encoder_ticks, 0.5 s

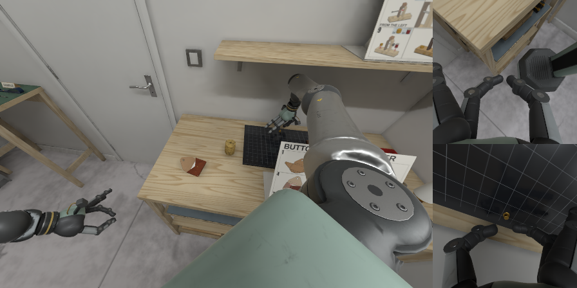R joints 88 62 -126 25 -65 35 -12, 452 -777 38, 8 -2 -100, 27 96 1, 22, tips 0 -21 129, 23 103 129, 0 19 130, -23 103 129. L joints 50 56 -56 100 -72 13 120, 482 182 48, -6 -63 -77, -99 11 -1, 5, tips 0 12 145, 23 -102 129, 0 -10 146, -23 -103 129. Torso joints 726. Base. Head -35 47. Camera 120 -47 632, 56 -39 -73, -57 -82 0
3054,2752,610,2335,1307,2444,1916,22,0,-21,129,23,103,129,0,19,130,-23,103,129,2618,2690,1407,3184,1225,2201,3411,5,0,12,145,23,-102,129,0,-10,146,-23,-103,129,726,0,0,2048,1649,2583

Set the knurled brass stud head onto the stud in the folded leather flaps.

3020,2740,593,2341,1338,2465,1952,22,0,-21,129,23,103,129,0,20,130,-23,103,129,2619,2690,1408,3185,1224,2201,3412,5,0,12,145,23,-103,130,0,-10,147,-23,-103,129,725,0,0,2048,1649,2583
